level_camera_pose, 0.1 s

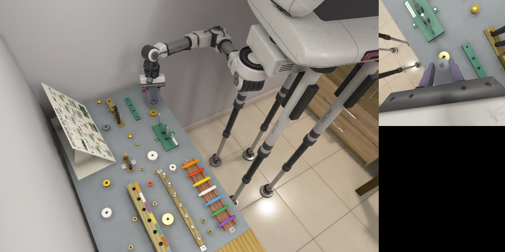R -79 967 851, 8 93 -36, -98 0 -20, 35. Base. Camera 1056, 8 81 59, 100 -10 0
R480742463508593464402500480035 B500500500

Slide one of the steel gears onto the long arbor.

R484735453508593463402500480025
